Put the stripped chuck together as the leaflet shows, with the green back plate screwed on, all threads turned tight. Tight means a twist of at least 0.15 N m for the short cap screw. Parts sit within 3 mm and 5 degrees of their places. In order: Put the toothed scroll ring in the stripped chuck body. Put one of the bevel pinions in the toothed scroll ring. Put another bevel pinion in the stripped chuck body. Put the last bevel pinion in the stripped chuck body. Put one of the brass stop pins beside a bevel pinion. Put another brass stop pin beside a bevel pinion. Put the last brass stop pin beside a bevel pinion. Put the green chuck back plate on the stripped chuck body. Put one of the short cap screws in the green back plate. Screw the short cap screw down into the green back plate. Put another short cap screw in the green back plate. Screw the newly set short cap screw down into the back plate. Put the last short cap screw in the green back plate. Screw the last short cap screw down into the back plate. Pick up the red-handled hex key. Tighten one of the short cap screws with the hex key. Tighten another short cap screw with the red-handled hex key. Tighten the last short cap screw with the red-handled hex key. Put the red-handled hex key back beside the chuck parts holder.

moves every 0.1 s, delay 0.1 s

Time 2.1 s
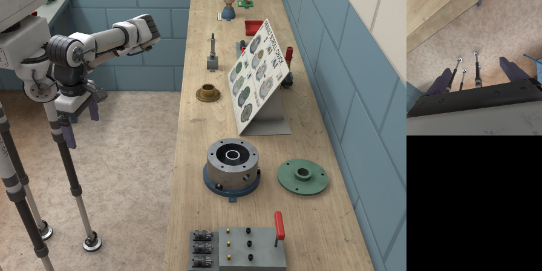C539 R421676466500600500472500404110e453643546

hold
B503498503
B512492510
B525485521
B537478530
B545473538
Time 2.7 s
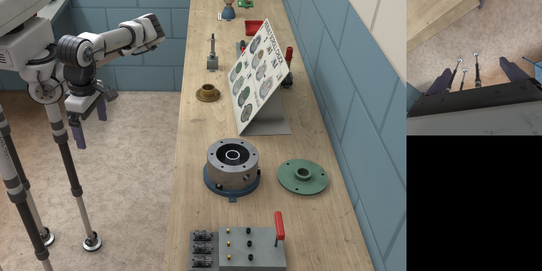C539 R430676465500600500476500403110e457643546

B550470542
B553468544
B552469543
B547472540
B539477534
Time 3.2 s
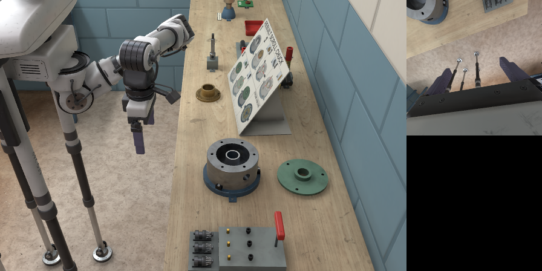C539 R469676462500600500493500400110e482643547

B529482526
B518489515
hold
hold
hold
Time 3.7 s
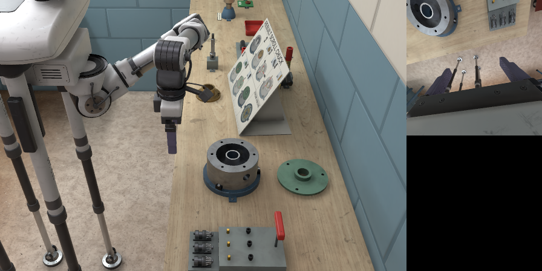C539 R480676463500600500498500400110e489643548

hold
hold
hold
hold
R501499507500499500470
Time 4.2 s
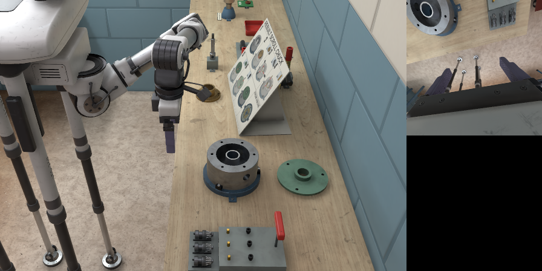C539 R479676463500600500498500400110e489643548

R503500516
R505504531500497500500
R507510545500496500500e483514544
R510516556501494500500e469510557
R511519562501493500500e460512561
